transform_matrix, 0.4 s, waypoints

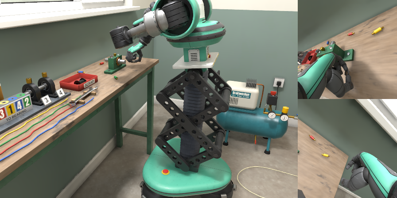R 446 -312 957, 6 0 -100, 100 0 6, 17, tips 15 24 125, 15 69 125, 6 44 75, -10 40 66, -21 39 60. L 386 -113 826, 0 0 -100, -87 -48 0, 5, tips 18 -32 106, 18 -60 108, 6 -44 70, -10 -40 62, -21 -39 56. Base. Camera -218 1233 1227, 32 -86 -40, -94 -35 1
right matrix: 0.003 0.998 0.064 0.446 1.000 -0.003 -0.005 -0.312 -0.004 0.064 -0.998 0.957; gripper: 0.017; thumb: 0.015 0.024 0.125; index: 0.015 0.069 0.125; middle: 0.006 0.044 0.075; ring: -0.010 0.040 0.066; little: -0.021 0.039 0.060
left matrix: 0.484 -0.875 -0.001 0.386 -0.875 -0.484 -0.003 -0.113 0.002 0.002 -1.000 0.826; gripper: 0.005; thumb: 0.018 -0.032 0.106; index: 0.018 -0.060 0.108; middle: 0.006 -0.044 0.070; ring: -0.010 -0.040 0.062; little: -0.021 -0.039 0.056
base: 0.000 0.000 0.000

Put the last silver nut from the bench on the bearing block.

right thumb: 0.015 0.025 0.124; index: 0.015 0.070 0.125; ring: -0.010 0.040 0.067
left matrix: 0.706 -0.708 0.001 0.406 -0.708 -0.706 -0.006 -0.100 0.005 0.004 -1.000 0.895; gripper: 0.000; thumb: 0.018 -0.035 0.105; index: 0.019 -0.056 0.107; middle: 0.007 -0.044 0.066; ring: -0.010 -0.041 0.059; little: -0.021 -0.041 0.053
